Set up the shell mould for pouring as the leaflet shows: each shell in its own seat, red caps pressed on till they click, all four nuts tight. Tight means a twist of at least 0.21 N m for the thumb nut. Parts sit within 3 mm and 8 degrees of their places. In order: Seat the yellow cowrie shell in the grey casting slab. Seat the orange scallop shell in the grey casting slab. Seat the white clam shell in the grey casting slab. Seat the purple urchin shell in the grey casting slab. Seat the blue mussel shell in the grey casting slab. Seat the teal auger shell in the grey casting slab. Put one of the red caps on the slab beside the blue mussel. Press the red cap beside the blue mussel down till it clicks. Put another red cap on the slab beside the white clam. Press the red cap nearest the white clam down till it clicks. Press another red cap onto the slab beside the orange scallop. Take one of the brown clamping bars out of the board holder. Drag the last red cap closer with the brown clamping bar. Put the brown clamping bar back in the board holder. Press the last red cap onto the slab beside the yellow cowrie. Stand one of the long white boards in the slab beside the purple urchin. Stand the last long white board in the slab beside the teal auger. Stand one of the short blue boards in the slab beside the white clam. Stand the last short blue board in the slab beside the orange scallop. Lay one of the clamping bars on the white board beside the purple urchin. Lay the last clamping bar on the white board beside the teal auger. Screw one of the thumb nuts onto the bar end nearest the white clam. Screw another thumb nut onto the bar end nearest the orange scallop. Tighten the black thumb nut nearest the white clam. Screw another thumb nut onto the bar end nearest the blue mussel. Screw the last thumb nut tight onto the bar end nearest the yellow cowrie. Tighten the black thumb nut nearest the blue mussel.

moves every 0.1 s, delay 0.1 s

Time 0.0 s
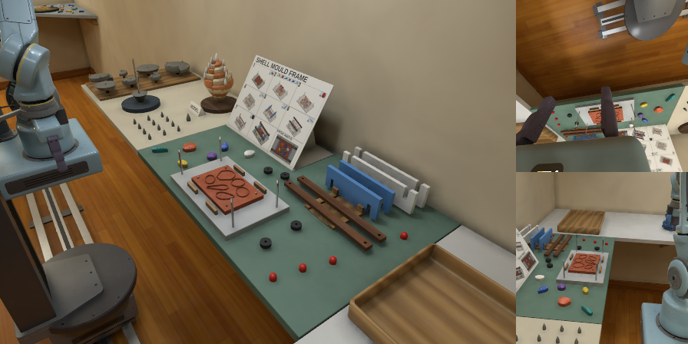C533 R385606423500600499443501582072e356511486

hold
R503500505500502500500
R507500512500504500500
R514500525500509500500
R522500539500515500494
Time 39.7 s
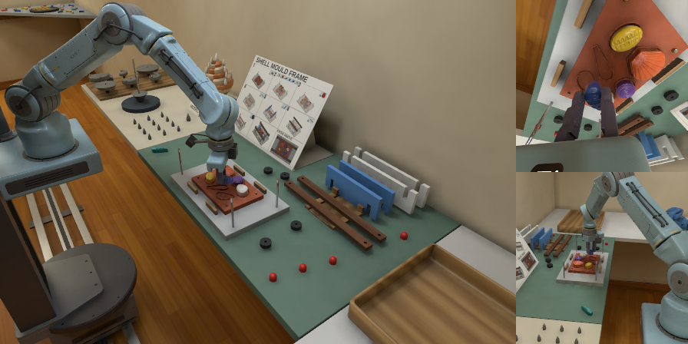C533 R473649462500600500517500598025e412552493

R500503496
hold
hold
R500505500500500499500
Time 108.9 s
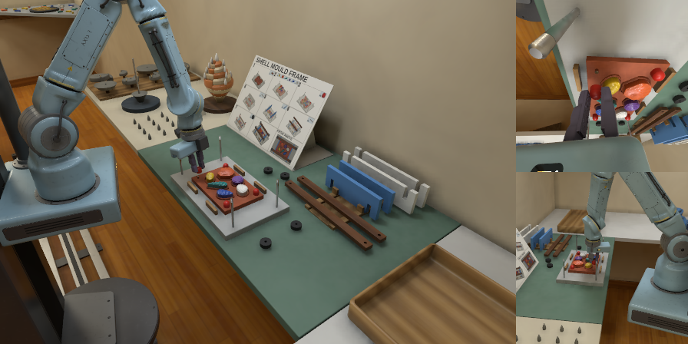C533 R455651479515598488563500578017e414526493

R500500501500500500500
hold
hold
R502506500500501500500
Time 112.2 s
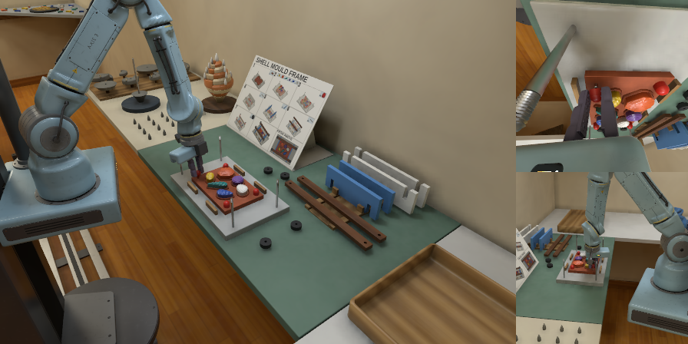C533 R455655480515598488564500577017e418529494

hold
hold
hold
R501504500
R501507499
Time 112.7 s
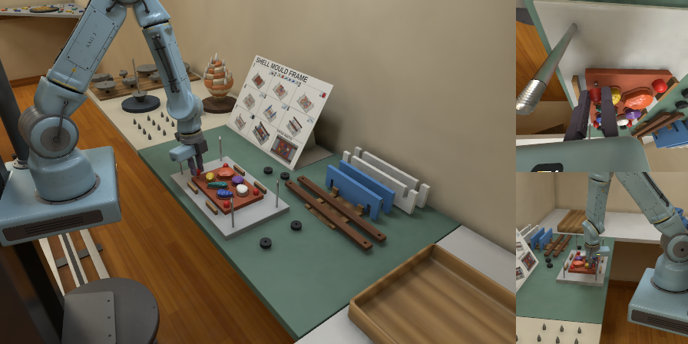C533 R455654480515598487564500577017e417528494

R501508499
R500507500
hold
R500502500501500500500
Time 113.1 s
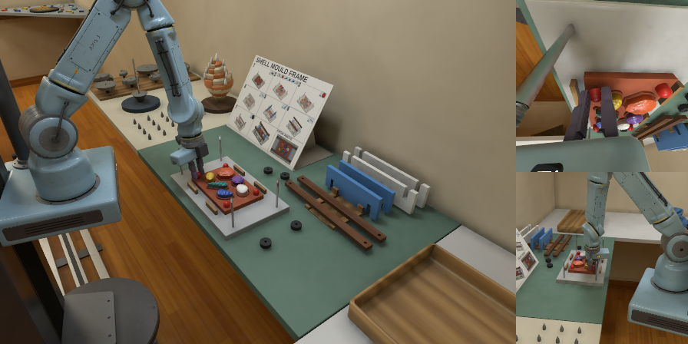C533 R455657480515598487564500577017e420530494

R500501500
hold
R500500500
hold
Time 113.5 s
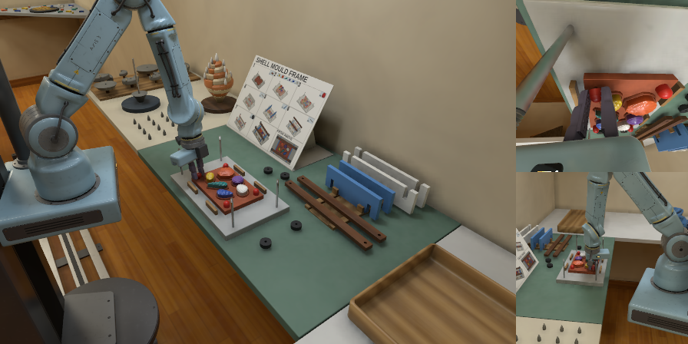C533 R455657480515598488564500577017e421530493

hold
hold
R500500500500500500510
R500500500500500500504
hold
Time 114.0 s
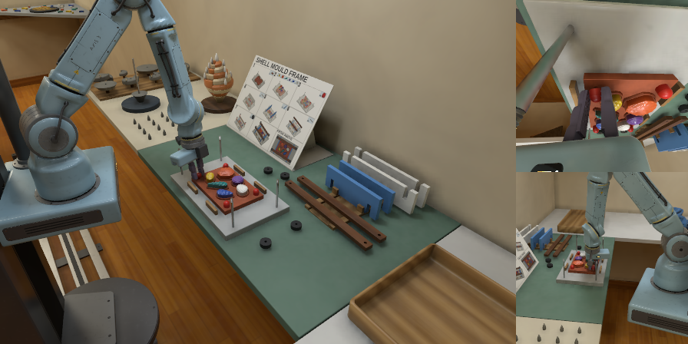C533 R455657480515598488564500577020e421530492

hold
hold
R500497500
R500492500500500501500
R496491497505500507500
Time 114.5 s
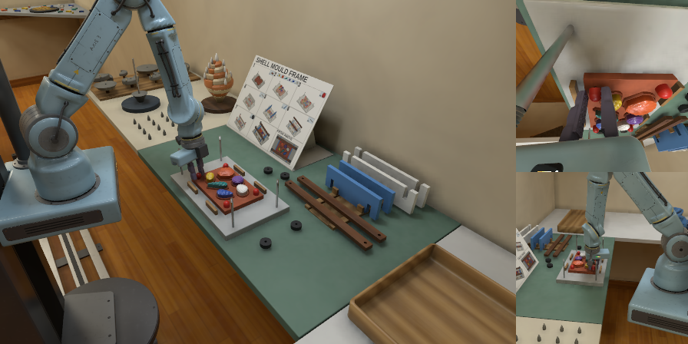C533 R455657480515598488564500577021e420530493

R492492494511500514479
R494495493510500511500
R497500497
R499504500501500502500
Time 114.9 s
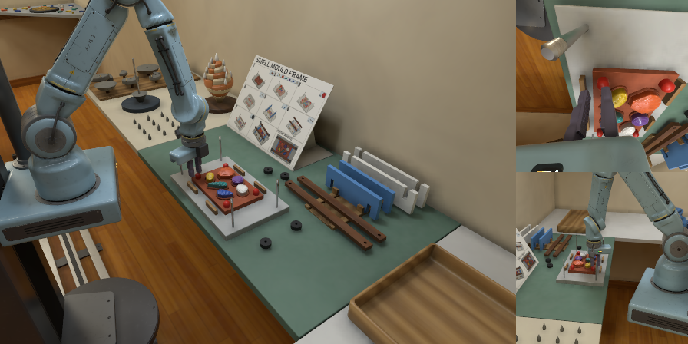C533 R453654477501600499564500577012e421527483

R500506500
R500506500500500500500
R500508500
R500508500
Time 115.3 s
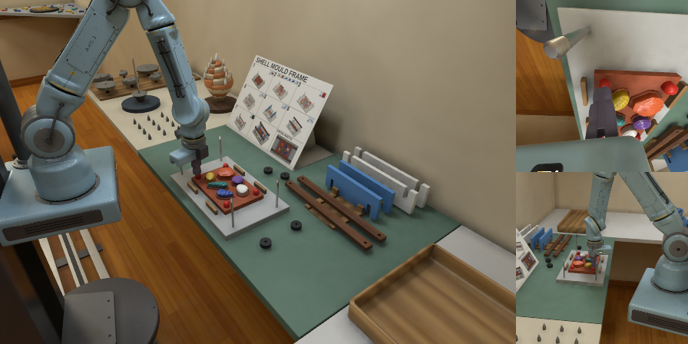C533 R452655478500600500564500577000e423527482

hold
hold
R501495500500499501503
R504481499499497501500
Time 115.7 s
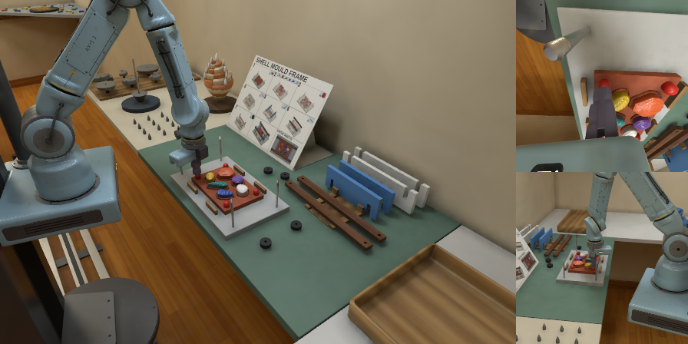C533 R452655478500600500564500577000e423527482

R514468495497489500500
R527465492494480499500
R541475489491470500500
R549488487490463500504
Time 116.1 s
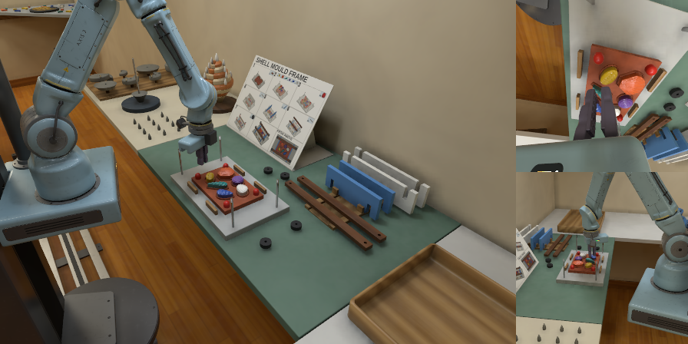C533 R461642475501600494545505589008e415523484

R554496485489459500500
R555499486489458499500
R555500487489458499500
R556500486489459499505
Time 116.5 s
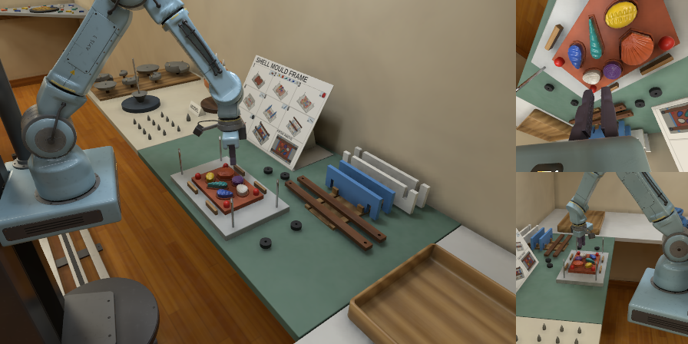C533 R484640469509598480486521597012e423528484

R555500486488459501500
R555500487487460503503
R555500486485461505500
R555500486483462507500
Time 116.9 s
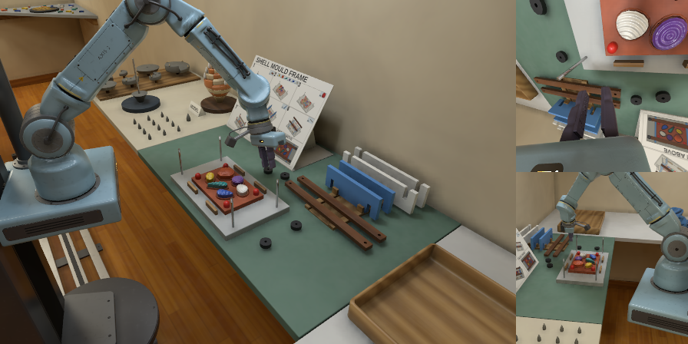C533 R508639464520593470433535565020e434537481

R554499486481463509500
R554499486480463510504
R555499486480464510500
R555500486481464510500
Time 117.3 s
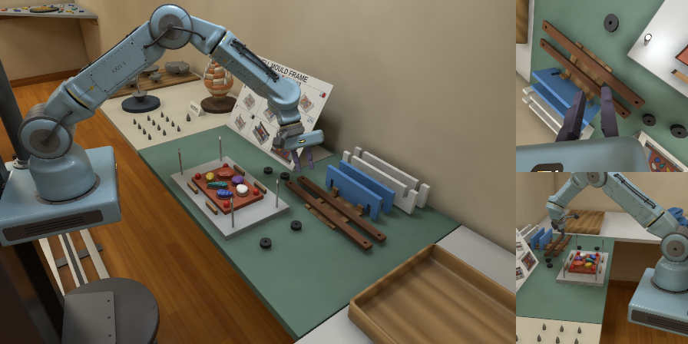C533 R531639458527586457406534509024e446550478

R553500487482465509500
R549499487483467508500
R537499491486475506500
R523500495491484504500
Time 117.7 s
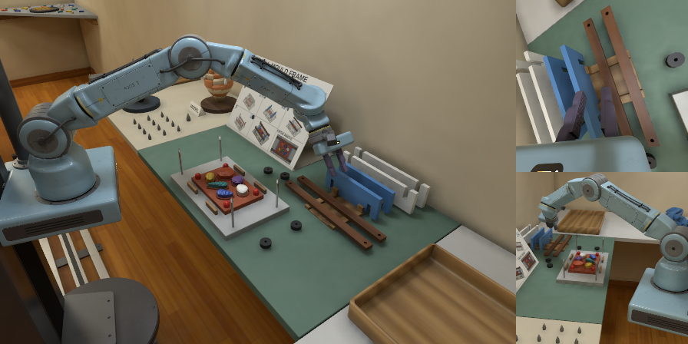C533 R553639452538578451412515456024e457566473

R511500499496492502500
R504500499
hold
hold
